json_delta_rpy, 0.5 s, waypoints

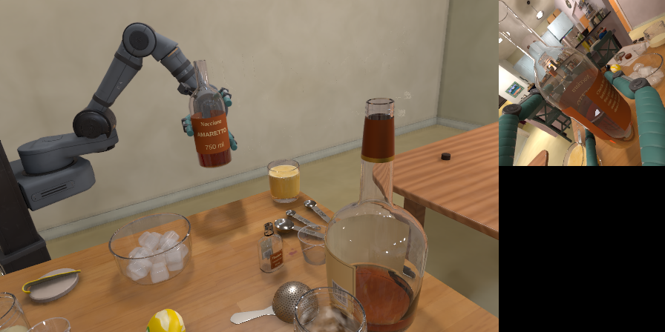R 306 -522 1147, -55 -83 -11, -83 56 -1, 115. Base. Camera -194 -1130 1364, 64 66 -38, 68 -72 -10

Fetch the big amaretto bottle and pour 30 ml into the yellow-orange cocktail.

{"arm": {"position": {"x": 0.8, "y": 1.0, "z": 1.7}, "rotation": {"roll": 0.1, "pitch": 0.2, "yaw": -0.1}, "grip": 0.83}, "base": {"forward": -3.5, "left": 0.8, "turn_left": -0.1}}
